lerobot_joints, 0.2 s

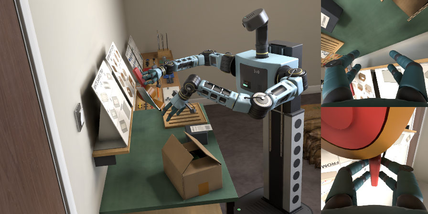R joints 105 111 -104 112 -24 14 22, 520 -469 1130, 97 25 -6, -25 97 5, 16, tips 19 -14 130, 19 18 130, -19 16 130, -19 -16 130. L joints 79 11 -58 70 80 -75 -108, 587 -79 1062, 21 -60 -77, 94 33 0, 64, tips 19 40 131, 19 -40 131, -19 -40 131, -19 40 131. Torso joints 676. Base. Camera 1432 1340 1756, -45 -81 -37, -85 52 -11
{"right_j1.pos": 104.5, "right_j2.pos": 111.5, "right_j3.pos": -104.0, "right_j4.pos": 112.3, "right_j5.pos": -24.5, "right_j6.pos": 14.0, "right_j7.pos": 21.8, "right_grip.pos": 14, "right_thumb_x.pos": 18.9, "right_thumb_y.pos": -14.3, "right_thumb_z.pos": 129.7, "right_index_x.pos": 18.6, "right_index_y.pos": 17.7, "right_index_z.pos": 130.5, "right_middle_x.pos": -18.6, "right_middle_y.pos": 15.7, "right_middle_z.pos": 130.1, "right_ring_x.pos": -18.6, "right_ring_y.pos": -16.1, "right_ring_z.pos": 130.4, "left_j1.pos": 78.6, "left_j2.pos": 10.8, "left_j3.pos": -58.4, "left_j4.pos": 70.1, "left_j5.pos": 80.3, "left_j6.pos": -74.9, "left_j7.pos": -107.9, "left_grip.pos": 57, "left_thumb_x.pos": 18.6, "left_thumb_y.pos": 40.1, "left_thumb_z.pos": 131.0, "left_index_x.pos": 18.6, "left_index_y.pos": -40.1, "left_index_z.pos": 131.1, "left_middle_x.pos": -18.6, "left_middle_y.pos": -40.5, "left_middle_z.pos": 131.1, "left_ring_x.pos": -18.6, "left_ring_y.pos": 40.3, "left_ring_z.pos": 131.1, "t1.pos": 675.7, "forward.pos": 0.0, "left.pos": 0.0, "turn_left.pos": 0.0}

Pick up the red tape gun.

{"right_j1.pos": 109.6, "right_j2.pos": 106.0, "right_j3.pos": -106.9, "right_j4.pos": 118.7, "right_j5.pos": -18.8, "right_j6.pos": -11.9, "right_j7.pos": 27.4, "right_grip.pos": 1, "right_thumb_x.pos": 18.8, "right_thumb_y.pos": 4.4, "right_thumb_z.pos": 120.7, "right_index_x.pos": 18.6, "right_index_y.pos": -12.6, "right_index_z.pos": 114.7, "right_middle_x.pos": -18.6, "right_middle_y.pos": -14.6, "right_middle_z.pos": 113.2, "right_ring_x.pos": -18.6, "right_ring_y.pos": 14.4, "right_ring_z.pos": 113.8, "left_j1.pos": 78.6, "left_j2.pos": 10.8, "left_j3.pos": -58.4, "left_j4.pos": 70.3, "left_j5.pos": 80.3, "left_j6.pos": -74.8, "left_j7.pos": -107.8, "left_grip.pos": 57, "left_thumb_x.pos": 18.6, "left_thumb_y.pos": 39.9, "left_thumb_z.pos": 131.0, "left_index_x.pos": 18.6, "left_index_y.pos": -39.8, "left_index_z.pos": 131.1, "left_middle_x.pos": -18.6, "left_middle_y.pos": -40.4, "left_middle_z.pos": 131.3, "left_ring_x.pos": -18.6, "left_ring_y.pos": 39.7, "left_ring_z.pos": 131.1, "t1.pos": 675.8, "forward.pos": 0.1, "left.pos": 0.1, "turn_left.pos": 0.0}
